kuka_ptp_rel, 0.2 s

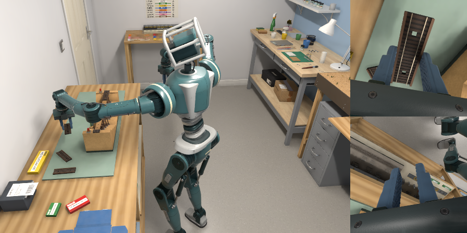R joints 123 53 -115 124 -73 81 157, 361 -200 203, -1 0 -100, -100 1 1, 22. L joints 81 53 -81 57 -96 88 -27, 550 471 104, 0 1 -100, -50 -87 -1, 35. Torso joints 455. Base. Camera -805 1106 1047, 54 -65 -54, -77 -64 0

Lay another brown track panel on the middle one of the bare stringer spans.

R: PTP_REL {A1 -0.02, A2 -0.01, A3 -0.01, A4 -0.05, A5 0.00, A6 0.00, A7 -0.03}
L: PTP_REL {A1 2.96, A2 3.48, A3 1.26, A4 11.79, A5 0.90, A6 4.83, A7 5.40}
L: GRIP(26.9)
